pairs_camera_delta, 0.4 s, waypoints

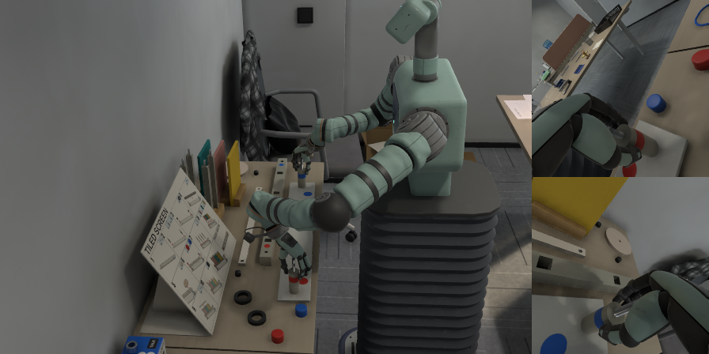R 125 -26 2197, 5 87 49, -69 -33 65, 30, tips 14 17 104, 18 60 105, 3 59 105. L 76 260 1706, 4 87 49, -86 -22 47, 30, tips 13 -17 105, 18 -60 106, 3 -61 105. Base. Camera 1146, -4 -87 -49

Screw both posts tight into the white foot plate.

R: position x=+0 y=+0 z=+0 rotation rx=+0.1 ry=+0.0 rz=+0.0 grip=+14 thumb thumb_x=-1 thumb_y=-6 thumb_z=+0 index index_x=+0 index_y=+9 index_z=+0 middle middle_x=+0 middle_y=+8 middle_z=+0 | L: position x=+0 y=+0 z=+0 grip=+13 thumb thumb_x=-1 thumb_y=+7 thumb_z=+0 index index_x=+0 index_y=-8 index_z=+0 middle middle_x=+0 middle_y=-6 middle_z=+0 | base forward=+0 left=+0 turn_left=+0.0
